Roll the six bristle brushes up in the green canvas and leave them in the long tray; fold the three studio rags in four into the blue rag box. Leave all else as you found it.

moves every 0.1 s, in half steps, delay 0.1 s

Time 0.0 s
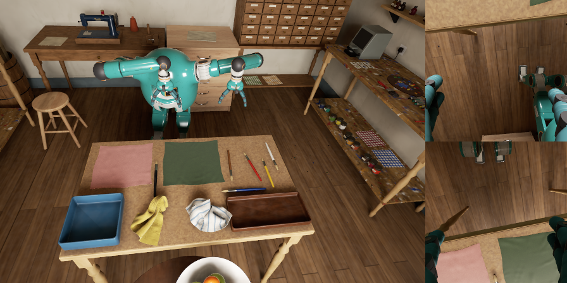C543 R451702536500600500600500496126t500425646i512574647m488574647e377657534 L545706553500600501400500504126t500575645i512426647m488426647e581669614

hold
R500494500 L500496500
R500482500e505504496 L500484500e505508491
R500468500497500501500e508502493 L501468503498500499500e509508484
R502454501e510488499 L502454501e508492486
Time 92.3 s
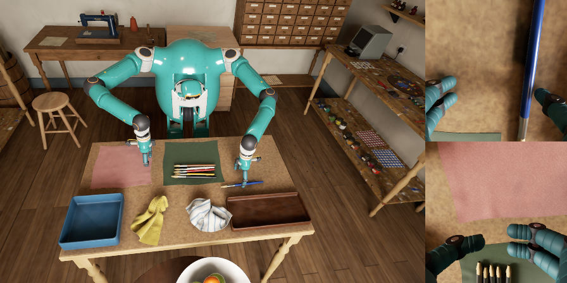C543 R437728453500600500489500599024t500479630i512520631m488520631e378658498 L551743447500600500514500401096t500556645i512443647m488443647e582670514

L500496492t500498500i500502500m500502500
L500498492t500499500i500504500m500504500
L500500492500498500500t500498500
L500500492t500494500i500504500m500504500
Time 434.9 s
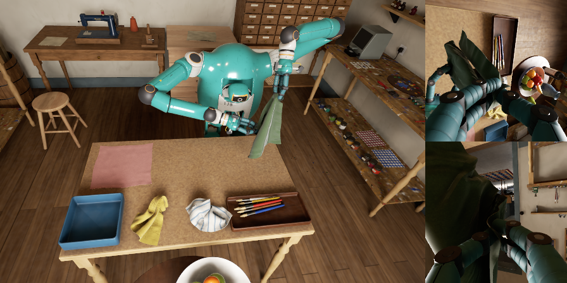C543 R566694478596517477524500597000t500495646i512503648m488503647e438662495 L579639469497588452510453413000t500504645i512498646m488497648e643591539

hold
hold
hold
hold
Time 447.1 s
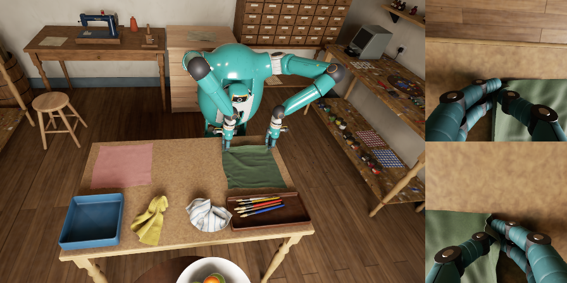C543 R536743494501600497489503599000t500494646i512502647m488503647e494621487 L598742501500600497511497401000t500504645i512498646m488497648e651632513

R499504506504500501500t500507496i500497497m500497497 L499504506504500501500t500495497i500502498m500503497
R499500506t500491499i500512499m500511499 L499502506t500511500i500488500m500488499
R499500506502500500500t500498500i500505500m500504500 L499500506502500500500t500505501i500495501m500495500
R499500506t500488500i500513500m500513501 L499500506502500500500t500514501i500486500m500487499
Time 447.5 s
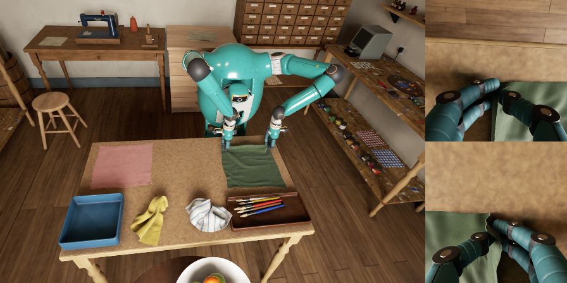C543 R536744496501600499489501599000t500492645i512506646m488506646e494623486 L598743503500600499511499401000t500507644i512493646m488493646e651633513

R499500506502500500500t500495501i500506501m500506501 L499500506502500500500t500506501i500494501m500495500
R499500506t500488500i500512500m500512500 L499500508502500500500t500512500i500488500m500488500
R499500508504500501500t500497500i500503500m500503500 L499500508504500501500t500503500i500497500m500496500
R499500510t500491500i500509500m500509500 L499500510504500501500t500508500i500492500m500491500
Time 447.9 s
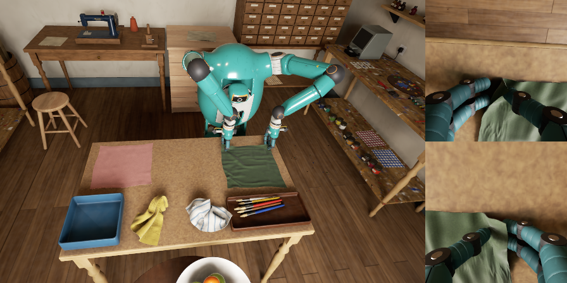C543 R536744497500600501489499599019t500481646i512517647m488518647e494623486 L598743504500600501511501401021t500520646i512482647m488482647e651633513

R498500512504500501500t500497500i500503500m500503500 L497500510504500501500t500503500i500497500m500497500
R498500514506500501500t500494500i500506500m500506500 L498500514506500501500t500505500i500494500m500495500
R498500516508500501500t500497500i500503500m500503500 L498500516508500501500t500503500m500497500
R498500518508500501500t500497500i500503500m500503500 L498500518508500501500m500497500
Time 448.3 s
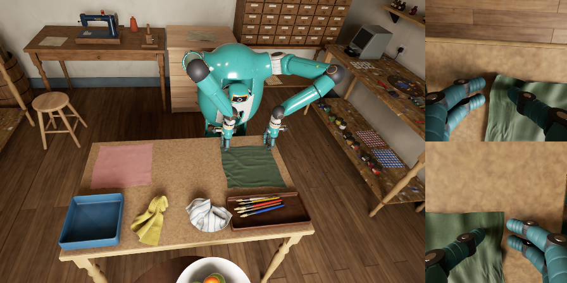C543 R535744500500600505489495599030t500476646i512523647m488523647e493624486 L597743507499600506511506401030t500524646i512477647m488477647e651634513

R498502518508500501500t500498500i500503500m500502500 L498500518508500501500t500502500i500498500m500498500e496496499
R498502516508500501500i500502500m500502500 L498500516508500501500
R498500514508500501500t500499500 L498500514508500501500i500499500m500499500
R498498514508500501500 L498500514506500501500t500501500i500499500m500499500
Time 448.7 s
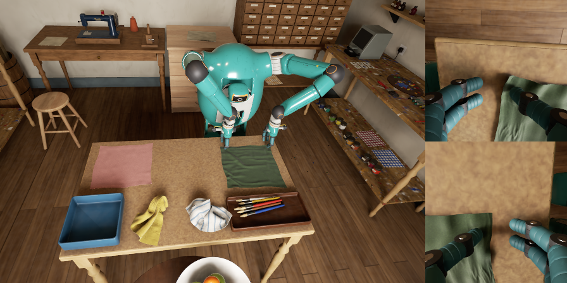C543 R535744504499599510489490599034t500474646i512525647m488525647e492625485 L597743511499599511511511401033t500526646i512475647m488476647e651633513

R498494512506500501500t500499500i500501500m500501500 L499494510506500501500t500501500i500499500m500498500
R499490510504500501500 L499488508t500501500i500499500m500499500
R499486506504500501500t500499500i500501500m500501500 L499486506504500501500t500501500i500499500m500499500
R500480500500500500500i500501500e497482506 L500482500500500500500
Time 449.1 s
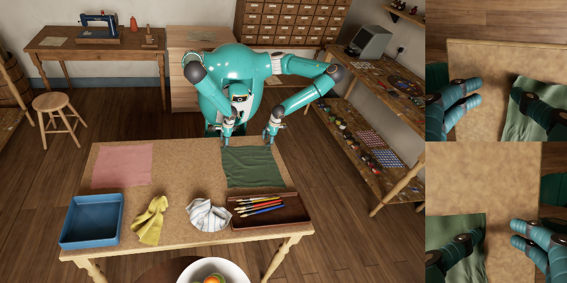C543 R535742506499599515489485598036t500473646i512526647m488526647e490625485 L597741513498599515511515402036t500527646i512474647m488474647e652632514

R501476494496500499500t500499500i500501500m500501500 L501476494496500499500t500501500i500499500m500499500
R502470486494500499500m500501500 L502468488494500499500i500499500
R503462480490500499500t500498500i500501500m500501500 L503462480490500499500t500501500i500499500m500499500
R503458476488500498500m500501500 L503460476488500498500t500501500i500499500m500499500e504466519
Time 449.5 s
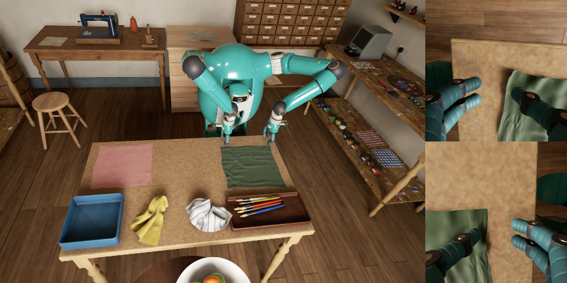C543 R535736504499599511489489599037t500472646i512526647m488526647e489620487 L597736511499599511511511401037t500528646i512474647m488474647e653629516

R503458474486500498500i500501500m500501500 L503458474486500498500t500501500i500499500m500499500e503464521
R504460472488500498500i500501500m500501500 L504458472488500498500t500501500i500499500m500499500e503468521
R504462472488500498500 L504460470488500498500
R504464468488500498500 L504464466488500498500
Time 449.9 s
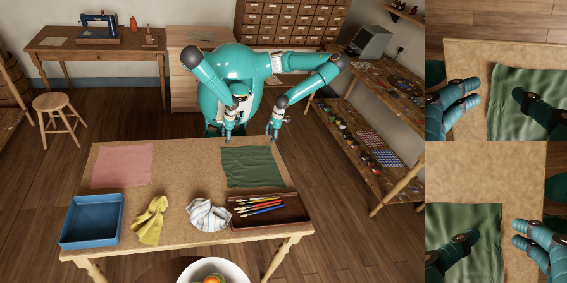C543 R535727498500600502489498599039t500471646i512527647m488527647e487612491 L597727505500600502512502401039t500529646i512473647m488473647e654622520

R505466464488500498500 L505466464488500498500
R505468458490500499500 L507466459490500499500
R506466454490500499500 L508466455490500499500
R506468450488500498500 L506468450488500498500
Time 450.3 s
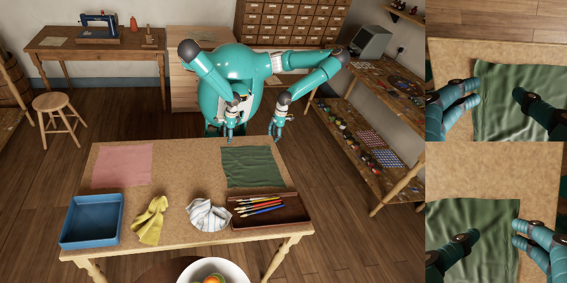C543 R536720489501600494489507599040t500471646i512528647m488528647e484607494 L599719496500600494511494401040t500529646i512472647m488472647e655618523

R506470452488500498500 L506468450488500498500
R506472454490500501500 L506472454490500499500
R505474458492500499500 L505474458492500499500e492486501
R505480464494500499500e497490506 L504480466492500499500
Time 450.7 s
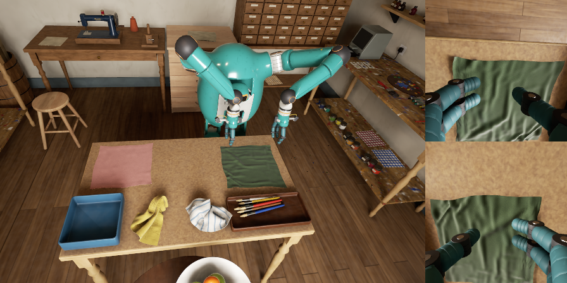C543 R538712478502599485489515598040t500471646i512528647m488528647e481604496 L600712485501599485511485402040t500529646i512472647m488472647e654615525

R501486474494500499500e501492506 L503484474
R502488486 L502488484496500499500
R501498496
hold
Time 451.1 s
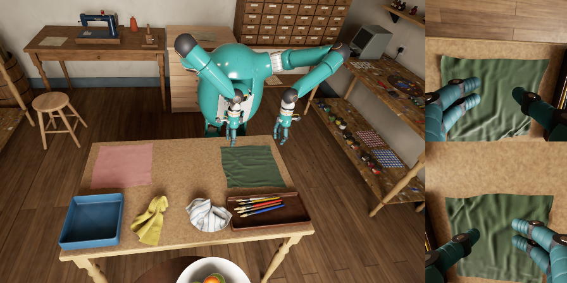C543 R538710474502598482489518598040t500471646i512528647m488528647e481603497 L600710481502598482511482402040t500529646i512472647m488472647e654614526

hold
R504492486498500500500i500501500m500501500 L496494483498500500500t500501500i500499500m500499500
R506486469496500499500t500499500 L490486466496500499500
R508480455494500499500 L488480454494500499500
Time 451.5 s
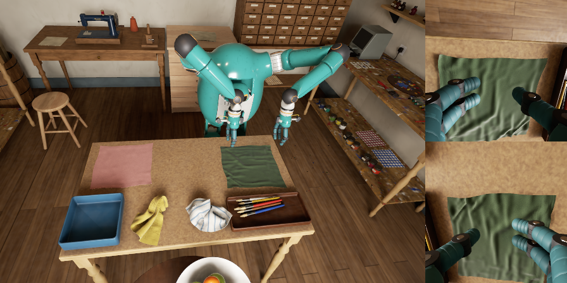C543 R538709472502598482489519598040t500471646i512528647m488528647e481603497 L600709479502598481511481402040t500529646i512472647m488472647e653614525

R511478449492500499500t500498500i500502500m500502500 L485478448492500499500t500501500i500498500m500498500
R511474443492500499500 L484476439492500499500
R512474439492500499500 L482472435492500499500t500502500
R512472435490500499500 L481472431490500499500
